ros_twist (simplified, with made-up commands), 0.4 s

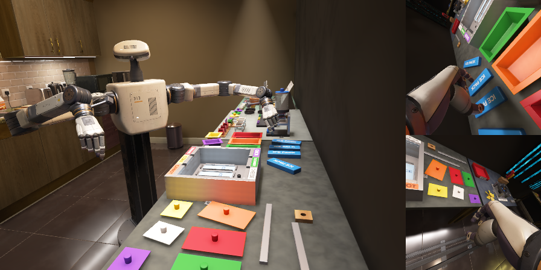R 521 -360 993, 0 0 -100, 100 0 0, 13, tips 15 27 124, 15 67 125, 6 44 74, -10 40 66, -21 39 59. L 536 525 895, 29 19 -94, -60 80 -2, 42, tips 15 -7 124, 15 -86 125, 6 -43 74, -10 -41 66, -21 -39 59. Base. Camera 1424 -557 1282, -79 55 -27, 59 81 -6

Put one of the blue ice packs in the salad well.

right_twist: {linear: {x: 0.000, y: 0.000, z: 0.000}, angular: {x: 0.00, y: 0.00, z: 0.00}}
right_gripper: {position: 0.013}
right_thumb: {thumb_x: 0.000, thumb_y: 0.000, thumb_z: 0.000}
right_index: {index_x: 0.000, index_y: 0.000, index_z: 0.000}
right_middle: {middle_x: 0.000, middle_y: 0.000, middle_z: 0.000}
right_ring: {ring_x: 0.000, ring_y: 0.000, ring_z: 0.000}
right_little: {little_x: 0.000, little_y: 0.000, little_z: 0.000}
left_twist: {linear: {x: -0.019, y: 0.220, z: -0.089}, angular: {x: 0.09, y: -0.11, z: -0.36}}
left_gripper: {position: 0.043}
left_thumb: {thumb_x: 0.000, thumb_y: 0.000, thumb_z: 0.000}
left_index: {index_x: 0.000, index_y: 0.000, index_z: 0.000}
left_middle: {middle_x: 0.000, middle_y: 0.000, middle_z: 0.000}
left_ring: {ring_x: 0.000, ring_y: 0.000, ring_z: 0.000}
left_little: {little_x: 0.000, little_y: 0.000, little_z: 0.000}
cmd_vel: {linear: {x: 0.000, y: 0.000}, angular: {z: 0.000}}
